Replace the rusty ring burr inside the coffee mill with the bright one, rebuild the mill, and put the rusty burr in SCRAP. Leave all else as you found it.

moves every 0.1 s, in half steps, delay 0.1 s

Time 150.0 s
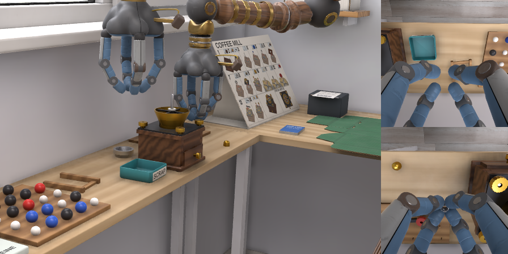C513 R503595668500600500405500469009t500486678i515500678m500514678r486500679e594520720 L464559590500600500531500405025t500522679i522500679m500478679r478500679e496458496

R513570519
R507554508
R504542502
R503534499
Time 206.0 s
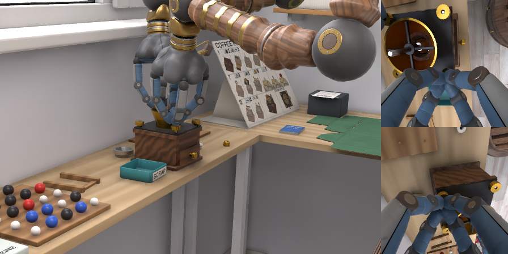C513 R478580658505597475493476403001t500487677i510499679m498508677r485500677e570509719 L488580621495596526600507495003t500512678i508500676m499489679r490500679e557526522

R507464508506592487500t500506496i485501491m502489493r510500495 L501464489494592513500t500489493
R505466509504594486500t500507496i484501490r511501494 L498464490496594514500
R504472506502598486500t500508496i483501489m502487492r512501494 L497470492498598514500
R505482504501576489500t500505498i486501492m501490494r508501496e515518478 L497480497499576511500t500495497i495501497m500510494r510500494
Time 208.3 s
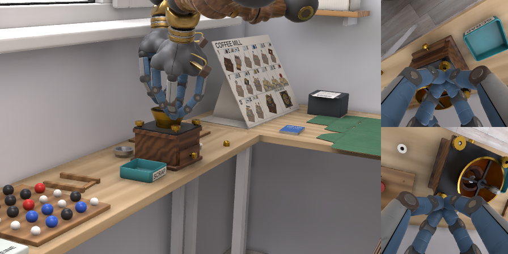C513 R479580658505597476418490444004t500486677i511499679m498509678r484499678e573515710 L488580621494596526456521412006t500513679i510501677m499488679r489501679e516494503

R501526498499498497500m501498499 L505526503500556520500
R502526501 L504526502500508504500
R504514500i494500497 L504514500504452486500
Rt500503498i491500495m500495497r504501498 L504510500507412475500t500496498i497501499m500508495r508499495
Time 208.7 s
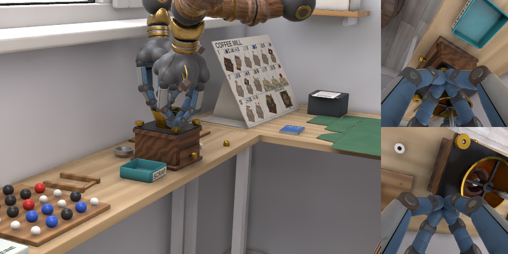C513 R478584657507597475418491443003t500486678i511499679m498509678r485499677e572515709 L488584621492596527447519417005t500513678i509500676m499488679r489501679e516494503

Rm501494497 L504510502507396470500t500491495i490501495m500515491r515499491
Rt500503498i490500495 L505510503508394468500t500489494i487501492m500519488r518500488
L505510503508394468500i486501492r518500489
L506510505507394470500
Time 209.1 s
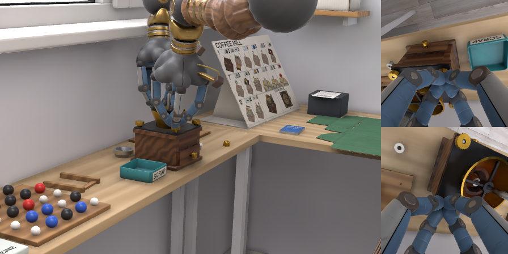C513 R478584657506597475418491443003t500486677i510499679m498509678r485499677e572515709 L488584620492596527536528411003t500511677i508499676m499488679r490500678e536511507

Rt500504499i490501495r505501498 L506508505507394470500t500490495m501519489e602576556
L506508507509394471500e600568564
L506508507509392471500e593558571
Rm502493497 L506508507508392468500e582548575
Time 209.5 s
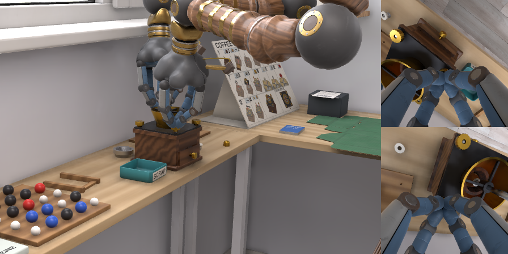C513 R478584657506597475418491443003t500487678i510500680m498510678r485500677e572515709 L489584620492596527593517469003t500511678i509500676m499489679r490500678e558525519

R505506498 L503506508508394468500e571540575
R505502498 L503502508508406473500
R505490498 L505490509505444485500e517512530
R504478500500496500500 L502478510500486496500e483498503
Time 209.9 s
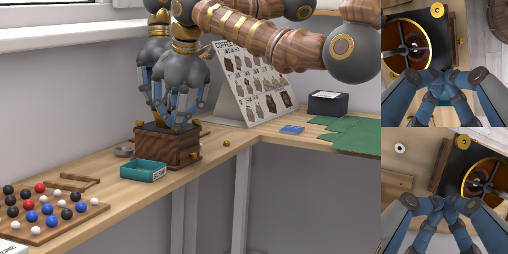C513 R478583657507597475419491443002t500487678i510499680m498509678r485499677e572515710 L489583621492596526598502522003t500511678i508500676m499489679r490501679e568531529

R504476500505484504500t500504498i489501494m502493496 L501476507494524504500i487500493m501518489
R502480501507470510500t500503498i490501494 L502480501487550509500t500491495i489500494m501515491r515499491e461492504
R502480501511466510500t500499499i496501496m502499498r501501499 L503480499482558509500t500497497i496500497m501508494r507499494e463496518
R504476502515468509500t500492500i507500498m502509500r495501500 L503478499480556506500t500506499i508500500m501495498r494499498
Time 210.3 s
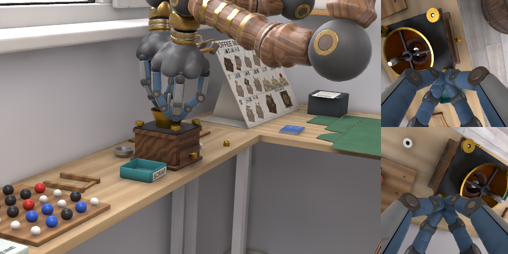C513 R478578658505598483434491426003t500487677i511500679m499510678r485499677e571513712 L489578621495598518598508484005t500512678i509500676m499488679r490500678e560530530

R504480502514466509500t500489501i513500499m502515501r491501501 L503480499482556505500t500512501i515500503m501488500r487500501
R501484503509466509500t500490502i513500500r491501502e481480518 L503484499484558506500m501488501r487500501
R502490501506476505500r494500502 L503490499489540504500i510500503
L502496501497514501500r495500501
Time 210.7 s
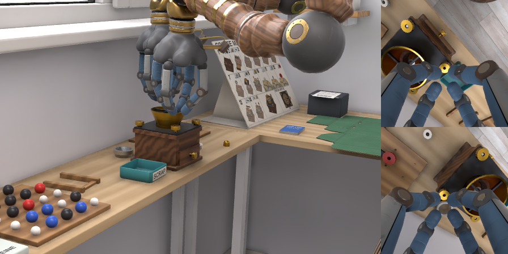C513 R478576658503600491451493413028t500476679i523500678m500523679r477500679e568510715 L489576620497600509587507451027t500524679i523500679m500477679r477500678e548526529

Lt500501500i502500500
hold
R502500501 L503500499500500500500
R503516499 L502516501
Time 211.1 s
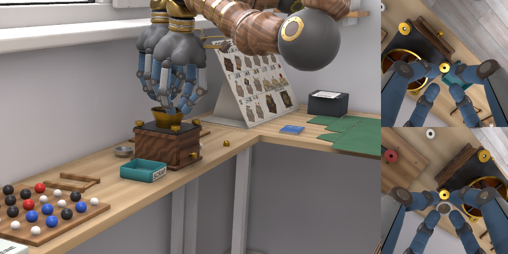C513 R478576658503600491451493413029t500476679i524500679m500524679r476500679e568510715 L489576620497600510587507451029t500524679i524500679m500476679r476500679e548526528

R502536496 L501536503
R503540495 L501540503
R503532497 L501532503
R503526497 L501526503
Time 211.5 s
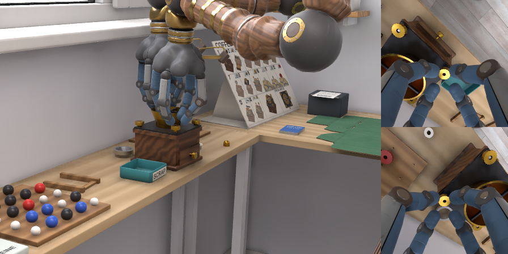C513 R478584658503600491451493413029t500476679i524500679m500524679r476500679e569512713 L488584621497600509587507451029t500524679i524500679m500476679r476500679e549526529

R503524497 L503524503
R503516499 L504516502
Ri500501500
hold
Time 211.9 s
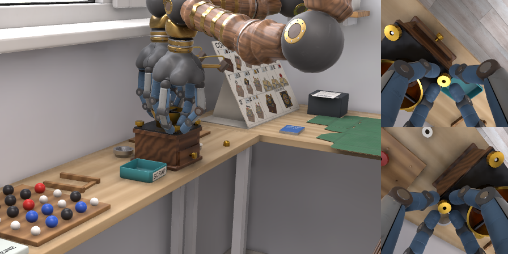C513 R479587657503600491451493413029t500476679i524500679m500524679r476500679e569512712 L489587621497599510587507451029t500524679i524501679m500476679r476500679e549526529

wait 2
Li500499500
R503498499
Li500498500m500500499
R503498499
hold
Li501498500m501499500
Rt500503500i499501501m500498500r502500500 Lt500498500i499499500m501500501r502500500
Rt500506500i495500500m500495500r505500500 Lt500495500i495499500m501503501r505500500
Lt500495500i495500500
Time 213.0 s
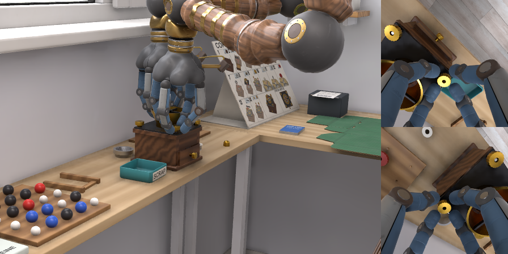C513 R479587657503600491451493413025t500478679i524500679m500523679r478500679e569512712 L489587621497599510587507451027t500522679i523500679m499476679r477500679e549526529

Rt500506500i494500500m500495500r506500500 Lt500495500i495500500m501505500r505500500
Rt500501500i494500500m500494500r506500500 Lt500495500i494500500m500506500r506500500
Rt500500499i494500500m500494500r501500500 Lt500499500i499500500m500506500r501500500
Rt500507496i492500496m500493496r508500495 Lt500497498i497500498m500503498r504500498
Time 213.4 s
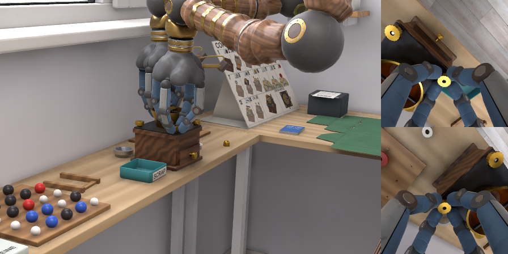C513 R479587657503600491451493413019t500480680i519499680m500518680r481500681e569512712 L489587621497600510587507451019t500519680i520500680m500481680r481500680e549526529

Rt500514493i484501490m500485490r517500490 Lt500491495i488500493m500511493r512500493
Rt500518491i480501487m500481487r522500487 Lt500485492i479500488m500519488r521500488
Rt500513493i484501490m500484490r518499490 Lt500483490i475500485m500523486r525500485
Rt500514492i482501489m500482489r519499489
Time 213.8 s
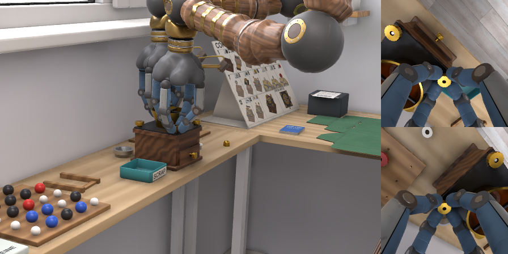C513 R479587657503600491451493413016t500482679i518499679m500518679r482501679e569513712 L489587621497600509587507451016t500517679i518500679m500482678r482501679e549526529

Rt500515492i481500488m501481488r520498488 Li477500486
Lr523499486
Rt500516491i479501487m501479487r523498486
hold
Rt500517490i478501486m500478486
R503494499 L502496501
R503490499 L502492501
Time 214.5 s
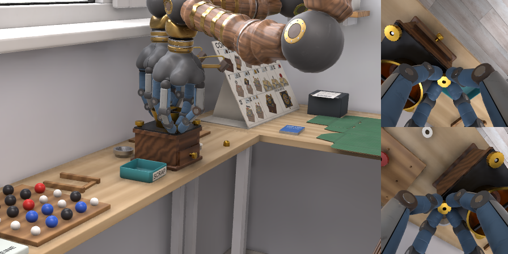C513 R479587657503600491451494413015t500482679i517499678m499517678r482501679e569513712 L489587621497600509587507451016t500517678i518500679m500482678r482501679e549526529

R500486500 L502490501
R502484501 L503488499
R502486501
Lt500486492i478501487m500521487r522498487
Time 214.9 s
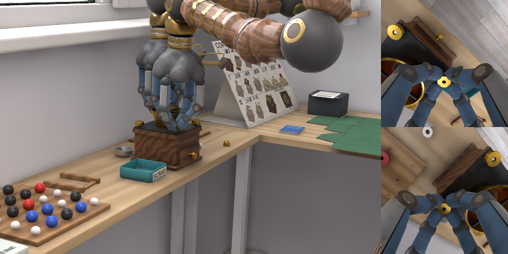C513 R479585657503600491451493413015t500482679i517499678m499517678r482501679e569512712 L489585621497599510587507451015t500517678i518500679m500482678r483501679e549526529

Rm502478487 Lt500489494i483501491m500516491r517498491
Rr524497485
R503496499 L502498501
R504480500 L502480501
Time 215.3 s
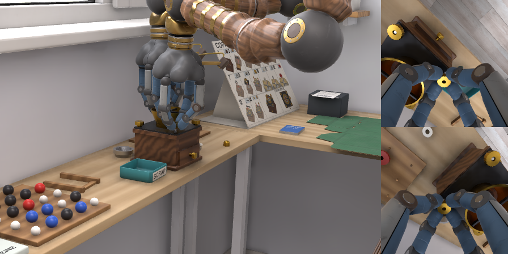C513 R478585657503600491451493413015t500482679i517499678m499517678r482500679e569512712 L488585621497600510587507451016t500517678i518500679m500482679r482500679e549526529

R504462502500502500500 L501460498500502500500
R520468514502512501500 L484454497500510500500
R541488530503522499500e542518513 L458460496497520501500
R558514542503526499500e566530511 L435486498497526501500r517499490
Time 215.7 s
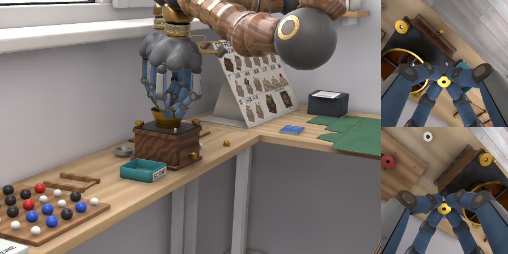C513 R483580660502600492443494418015t500482679i517499678m499517678r482500679e574514714 L484577621498600509583507444016t500517679i518500679m500482679r482500679e543524529

R566534548503528499500 L416516496497530501500i482501490m499518490r518499490
R568544549503528499500 L410536494497530501500t500487493i479501488m499520489r520499488
R566548548503526499500 L413548493497528501500t500485492i477500487m499522487r522499487
R565552545503524497500e578530483 L422556493499524502500t500484491i476500485m499523486r523499485
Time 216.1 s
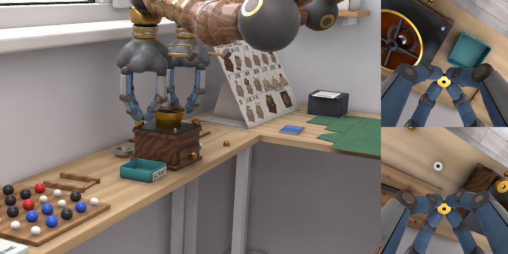C513 R498590673500600493425495434015t500482679i517499678m499517678r482500679e595524712 L462585620501600506566504425016t500517679i518500679m500482678r482500679e526516531

R562554542503522497500e563514507 L428562493499522502500i476500486
R555554539503522499500e554506516 L436568495499522502500t500485491
R549556536503522499500e549508503 L447574495499522502500
R536550523503516499500 L465566495501516503500
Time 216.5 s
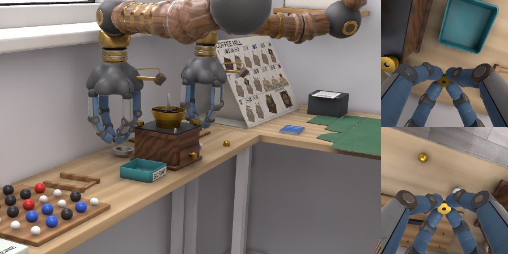C513 R508601680499600494416496446015t500482679i517499678m499517678r482500679e610527713 L450599619502600505554503416015t500517678i518500679m500482678r483500678e515510537

R519542511503510499500 L486554496501510503500
R508536502 L497544497
R503532499 L501538498e498500514
R502522501 L502526496
